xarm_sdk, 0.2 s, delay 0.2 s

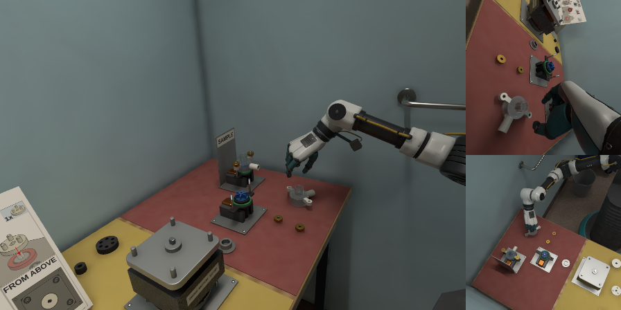R 525 -503 104, 31 -22 -92, 57 82 0, 27, tips 15 18 124, 15 76 125, 6 44 74, -10 40 66, -22 39 60. Base. Camera 232 261 526, 53 -75 -40, -83 -55 -7
arm.set_servo_cartesian([524.6, -503.1, 103.8, -179.9, 22.5, 145.5])
arm.set_gripper_position(235)
arm.move_thumb(15.2, 18.2, 124.0)
arm.move_index(15.2, 75.6, 125.5)
arm.move_middle(6.4, 43.8, 74.1)
arm.move_ring(-9.8, 40.0, 66.2)
arm.move_little(-21.5, 38.9, 59.9)
base.move(0.0, 0.0, 0.0)

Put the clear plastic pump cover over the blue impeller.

arm.set_servo_cartesian([511.0, -522.9, 98.1, -178.7, 25.0, 150.0])
arm.move_thumb(15.0, 18.2, 124.0)
arm.move_index(14.9, 76.0, 124.8)
arm.move_middle(6.4, 43.8, 74.2)
arm.move_ring(-9.9, 40.0, 66.2)
arm.move_little(-21.3, 38.8, 59.9)
base.move(0.0, -0.1, 0.0)
